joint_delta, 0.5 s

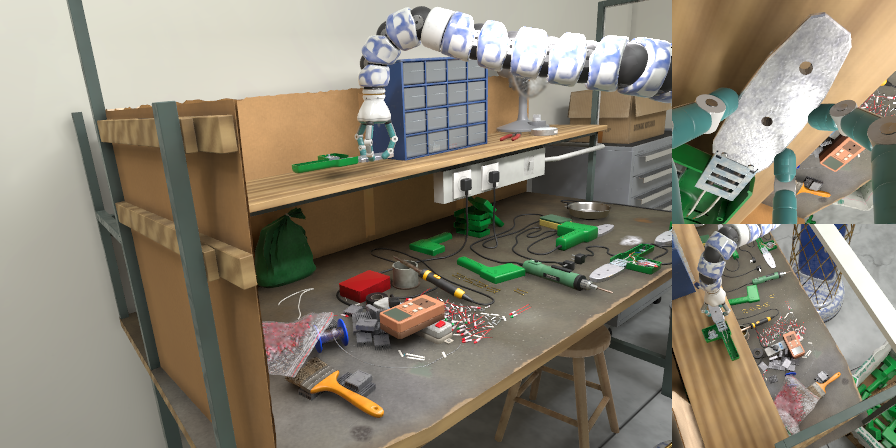R joints -31 35 21 3 -11 -37 -153, 926 -217 375, 5 -2 -100, -74 67 -5, 50, tips 0 -44 146, 21 16 145, -24 15 145. Torso joints 568. Camera 796 1071 555, 19 -94 -27, -98 -17 -9

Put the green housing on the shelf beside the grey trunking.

R517498497500509503493485t500534488i496476493m503481494 T499
